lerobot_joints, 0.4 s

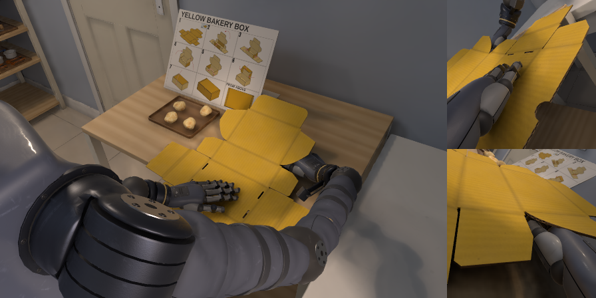R joints 42 18 -30 39 97 -54 -87, 664 -159 746, 20 34 -92, 46 80 39, 29, tips 55 104 74, 27 143 97, 4 153 102, -18 145 97, -39 122 87. L joints 3 23 -48 106 1 -34 18, 422 -11 733, 29 -21 -93, -71 61 -36, 32, tips 55 -104 74, 27 -145 95, 5 -157 97, -18 -148 93, -40 -123 86. Torso joints 702. Base. Camera -24 -417 1500, 60 45 -66, 56 -82 -5
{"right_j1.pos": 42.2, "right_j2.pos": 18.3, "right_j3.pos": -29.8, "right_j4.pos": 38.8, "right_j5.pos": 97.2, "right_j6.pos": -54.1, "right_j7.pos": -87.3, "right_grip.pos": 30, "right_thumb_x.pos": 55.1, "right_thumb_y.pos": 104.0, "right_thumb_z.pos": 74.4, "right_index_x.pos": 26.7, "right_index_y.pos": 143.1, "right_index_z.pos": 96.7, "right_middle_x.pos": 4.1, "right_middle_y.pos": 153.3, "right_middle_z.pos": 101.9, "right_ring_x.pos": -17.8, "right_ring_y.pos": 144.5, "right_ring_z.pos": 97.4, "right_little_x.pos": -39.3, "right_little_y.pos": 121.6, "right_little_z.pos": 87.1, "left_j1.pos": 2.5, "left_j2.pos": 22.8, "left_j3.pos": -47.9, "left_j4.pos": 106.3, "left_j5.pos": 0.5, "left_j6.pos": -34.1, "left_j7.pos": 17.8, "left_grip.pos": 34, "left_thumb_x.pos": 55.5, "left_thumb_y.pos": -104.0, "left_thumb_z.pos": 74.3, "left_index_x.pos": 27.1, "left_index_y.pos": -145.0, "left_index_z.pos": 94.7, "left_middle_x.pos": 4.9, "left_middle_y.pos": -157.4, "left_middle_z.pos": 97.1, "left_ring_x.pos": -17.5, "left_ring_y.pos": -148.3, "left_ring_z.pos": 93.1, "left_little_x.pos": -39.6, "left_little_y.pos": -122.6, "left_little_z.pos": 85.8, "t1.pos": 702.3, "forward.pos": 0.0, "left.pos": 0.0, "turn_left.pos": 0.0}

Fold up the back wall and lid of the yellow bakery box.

{"right_j1.pos": 42.3, "right_j2.pos": 18.3, "right_j3.pos": -29.9, "right_j4.pos": 38.8, "right_j5.pos": 97.1, "right_j6.pos": -54.1, "right_j7.pos": -87.0, "right_grip.pos": 30, "right_thumb_x.pos": 55.8, "right_thumb_y.pos": 103.5, "right_thumb_z.pos": 74.4, "right_index_x.pos": 26.6, "right_index_y.pos": 142.7, "right_index_z.pos": 97.2, "right_middle_x.pos": 4.1, "right_middle_y.pos": 152.8, "right_middle_z.pos": 102.1, "right_ring_x.pos": -17.8, "right_ring_y.pos": 144.5, "right_ring_z.pos": 97.3, "right_little_x.pos": -39.5, "right_little_y.pos": 123.0, "right_little_z.pos": 84.8, "left_j1.pos": 4.9, "left_j2.pos": 23.1, "left_j3.pos": -48.8, "left_j4.pos": 106.6, "left_j5.pos": 6.4, "left_j6.pos": -41.6, "left_j7.pos": 18.3, "left_grip.pos": 18, "left_thumb_x.pos": 55.4, "left_thumb_y.pos": -104.1, "left_thumb_z.pos": 74.2, "left_index_x.pos": 27.9, "left_index_y.pos": -140.2, "left_index_z.pos": 99.7, "left_middle_x.pos": 3.0, "left_middle_y.pos": -149.4, "left_middle_z.pos": 106.0, "left_ring_x.pos": -17.5, "left_ring_y.pos": -140.7, "left_ring_z.pos": 101.1, "left_little_x.pos": -40.6, "left_little_y.pos": -122.4, "left_little_z.pos": 84.0, "t1.pos": 701.9, "forward.pos": 0.0, "left.pos": 0.0, "turn_left.pos": 0.0}
